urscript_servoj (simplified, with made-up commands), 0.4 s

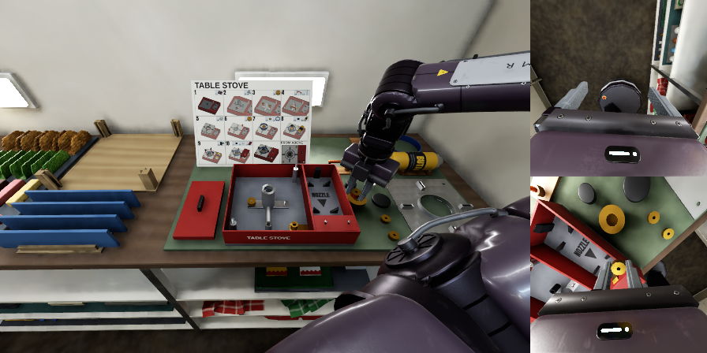R joints 25 131 -34 126 -64 27 13, 289 -466 124, 1 0 -100, -99 -16 -1, 25. L joints 8 130 -13 117 -68 34 -19, 353 448 162, 0 0 -100, 71 -71 0, 110. Torso joints 621. Base. Head -36 43. Camera 119 -49 538, 59 -43 -68, -59 -81 0
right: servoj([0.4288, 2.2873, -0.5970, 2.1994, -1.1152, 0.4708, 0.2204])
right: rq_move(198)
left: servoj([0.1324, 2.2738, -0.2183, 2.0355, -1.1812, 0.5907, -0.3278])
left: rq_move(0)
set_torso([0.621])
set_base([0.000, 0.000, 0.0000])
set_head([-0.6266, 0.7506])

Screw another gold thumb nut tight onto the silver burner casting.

right: servoj([0.0476, 2.2024, -0.0837, 2.1322, -1.1733, 0.5068, 0.4676])
right: rq_move(255)
left: servoj([0.1363, 2.2739, -0.2212, 2.0363, -1.1817, 0.5914, -0.3293])
set_base([0.000, 0.000, -0.0002])
